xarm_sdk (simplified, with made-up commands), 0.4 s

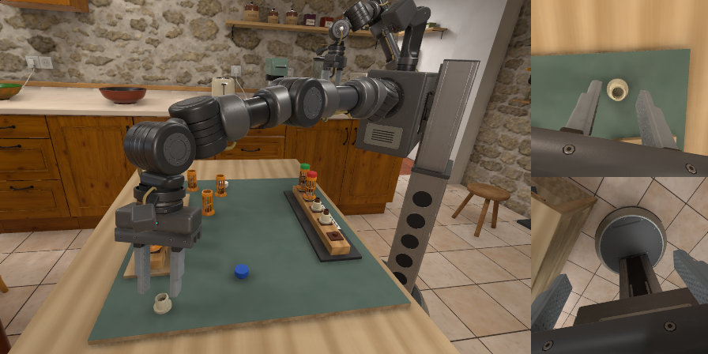R 317 14 1144, 0 0 -100, 0 -100 0, 110. L 153 980 904, -12 21 -97, 87 50 0, 38. Base. Camera -152 1160 1222, 52 -76 -38, -82 -58 5
right.set_servo_cartesian([316.8, 14.4, 1143.9, -180.0, 0.0, -0.1])
right.set_gripper_position(850)
left.set_servo_cartesian([153.2, 980.4, 903.6, -179.8, -13.8, 119.8])
left.set_gripper_position(296)
base.move(0.0, 0.0, 0.0)

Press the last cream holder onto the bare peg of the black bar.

right.set_servo_cartesian([316.7, 14.5, 1143.8, -180.0, 0.0, -0.1])
left.set_servo_cartesian([153.4, 981.7, 883.0, -179.9, -13.8, 119.8])
base.move(-0.1, 0.0, 0.0)
